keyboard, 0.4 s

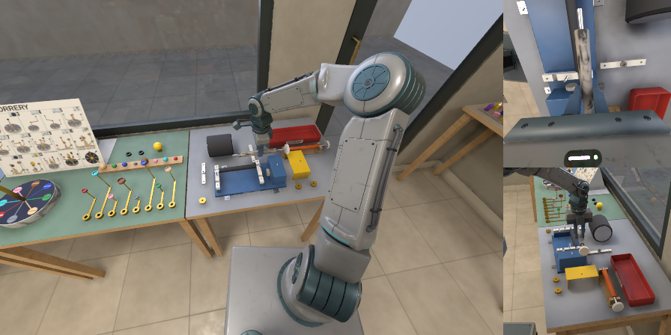R 34 572 537, 1 100 0, -17 0 99, 19. Base. Camera 695, 0 79 62, 100 0 0

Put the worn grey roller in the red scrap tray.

> d57 f8 w70 l1 x19
